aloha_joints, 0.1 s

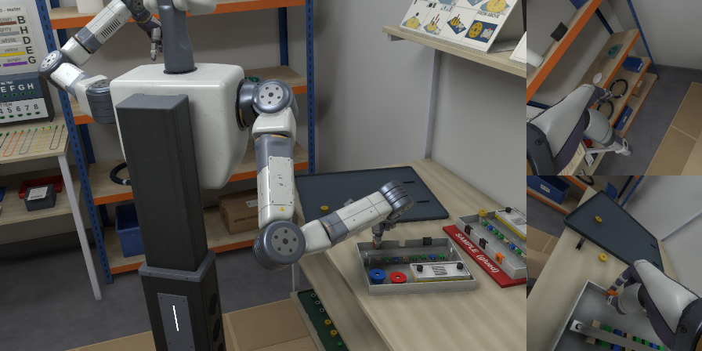R joints -47 6 62 120 76 -74 -59, 149 -477 33, 2 1 -100, 98 19 2, 0, tips 15 36 124, 16 56 126, 6 45 63, -10 43 56, -22 42 51. L joints 96 57 -58 103 75 -98 40, 551 297 464, 0 0 -100, -100 0 0, 96, tips 15 12 123, 21 -106 124, 4 -106 125, -13 -107 122, -28 -104 102. Torso joints 765. Base. Camera -1025 -497 814, 86 25 -44, 25 -97 -6
[1.668, 1.000, -1.020, 1.799, 1.308, -1.707, 0.701, 1.00, 0.015, 0.012, 0.123, 0.021, -0.106, 0.124, 0.004, -0.106, 0.125, -0.013, -0.107, 0.122, -0.028, -0.104, 0.102, -0.828, 0.102, 1.077, 2.101, 1.319, -1.295, -1.031, 0.00, 0.015, 0.036, 0.124, 0.016, 0.056, 0.126, 0.006, 0.045, 0.063, -0.010, 0.043, 0.056, -0.022, 0.042, 0.051, 0.765, 0.000, 0.000, 0.000]

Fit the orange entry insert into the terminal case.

[1.668, 1.000, -1.019, 1.799, 1.308, -1.707, 0.701, 1.00, 0.015, 0.012, 0.123, 0.021, -0.106, 0.124, 0.004, -0.106, 0.125, -0.013, -0.107, 0.122, -0.028, -0.104, 0.102, -0.830, 0.104, 1.080, 2.106, 1.321, -1.297, -1.027, 0.00, 0.015, 0.034, 0.124, 0.016, 0.058, 0.126, 0.006, 0.045, 0.063, -0.010, 0.043, 0.056, -0.021, 0.041, 0.051, 0.765, 0.000, 0.000, 0.000]
